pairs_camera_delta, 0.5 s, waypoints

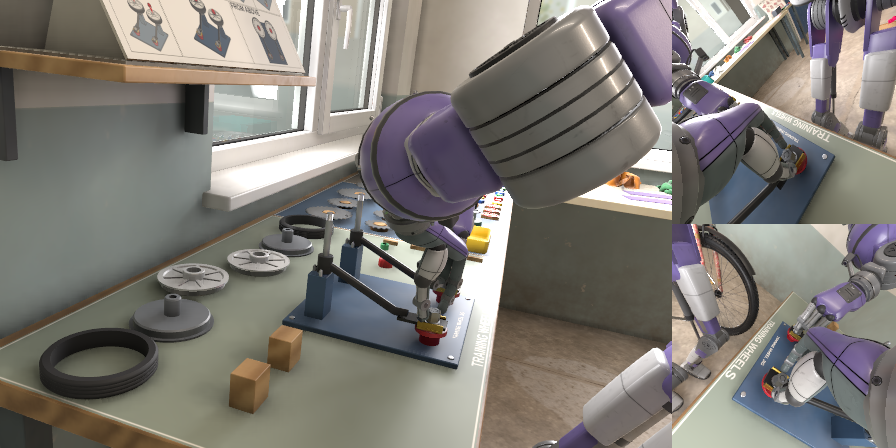R 181 80 862, -11 95 28, -30 24 -93, 15, tips 15 26 125, 15 68 125, 6 43 72, -10 41 64. L 131 112 724, -10 96 27, -73 11 -68, 14, tips 15 -26 124, 15 -68 125, 7 -42 71, -10 -40 65. Base. Camera 349, 10 -96 -27

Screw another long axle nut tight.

R: position x=+0 y=-1 z=-2 rotation rx=+5.8 ry=-54.0 rz=-15.7 grip=-1 thumb thumb_x=+0 thumb_y=+0 thumb_z=+0 index index_x=+0 index_y=+0 index_z=+0 middle middle_x=+0 middle_y=+0 middle_z=+1 ring ring_x=+0 ring_y=+0 ring_z=+0 | L: position x=+1 y=+0 z=+0 rotation rx=+5.9 ry=-53.6 rz=-15.3 grip=-1 thumb thumb_x=+0 thumb_y=+0 thumb_z=+0 index index_x=+0 index_y=+0 index_z=+0 middle middle_x=-1 middle_y=-1 middle_z=+2 ring ring_x=+0 ring_y=+0 ring_z=+2 | base forward=+0 left=+0 turn_left=+0.0
